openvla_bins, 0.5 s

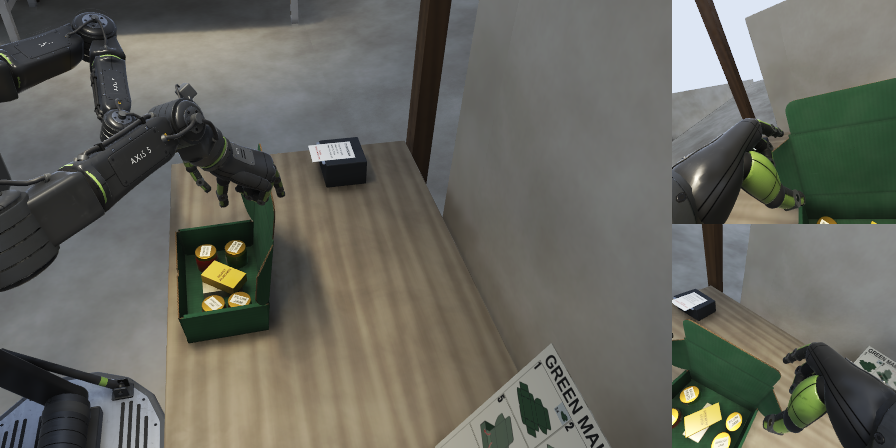R -146 -46 1025, -9 61 79, 97 -13 21, 48, tips 14 0 124, 21 99 126, 5 28 81, -9 37 59, -21 38 55. L -238 -109 1258, 56 72 40, -77 64 -8, 55, tips 14 0 124, 21 -105 124, 5 -35 69, -9 -38 59, -21 -38 55. Base. Camera 989, 1 -75 -67

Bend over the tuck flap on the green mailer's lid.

125 109 152 109 88 72 138 128 128 128 128 132 127 128 129 124 128 128 128 128 128 128 134 161 120 164 186 107 151 128 128 128 128 128 128 128 126 126 128 128 128 128 128 128 128 128 128
